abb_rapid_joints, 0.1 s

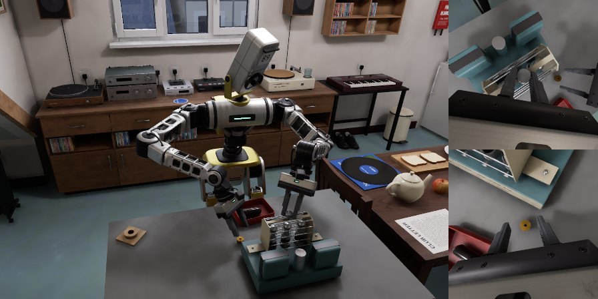R joints 90 42 -101 98 -101 50 18, 538 -112 66, 37 34 -86, 67 -74 0, 50. L joints 80 10 -55 61 -117 83 0, 631 21 185, 37 -33 -87, -68 -74 0, 25. Torso joints 411. Base. Camera 1403 -371 856, -86 20 -47, 21 98 1
T_ROB_R: MoveAbsJ [89.8,41.8,-100.6,97.7,-100.7,50.3,17.6], vmax, fine, tool0;
T_ROB_R: g_MoveTo 50.3;
T_ROB_L: MoveAbsJ [79.8,10.2,-55.2,61.2,-116.7,82.8,-0.1], vmax, fine, tool0;
T_ROB_L: g_MoveTo 24.8;
Set_torso [410.9];
Set_base [0.0,0.0,0.0];

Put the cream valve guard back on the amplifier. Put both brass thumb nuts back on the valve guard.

T_ROB_R: MoveAbsJ [89.9,41.8,-100.6,97.8,-100.7,50.3,17.6], vmax, fine, tool0;
T_ROB_L: MoveAbsJ [79.2,10.5,-55.3,61.9,-116.8,82.5,0.1], vmax, fine, tool0;
T_ROB_L: g_MoveTo 0.1;
